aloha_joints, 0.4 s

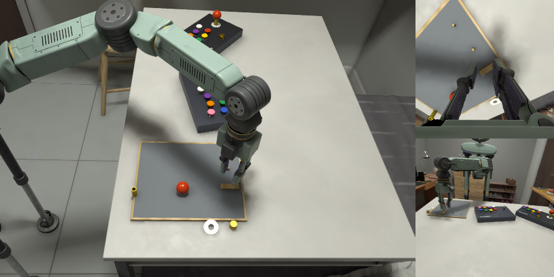R joints -15 109 99 68 69 89 -99, 817 -204 61, -1 0 -100, 74 -67 0, 30. Torso joints 574. Camera 649 -707 789, 13 64 -76, 99 -11 7
[-0.262, 1.896, 1.734, 1.181, 1.202, 1.553, -1.726, 0.25, 0.574]

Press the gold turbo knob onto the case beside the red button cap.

[-0.033, 1.856, 1.769, 1.010, 1.220, 1.559, -1.785, 0.25, 0.574]
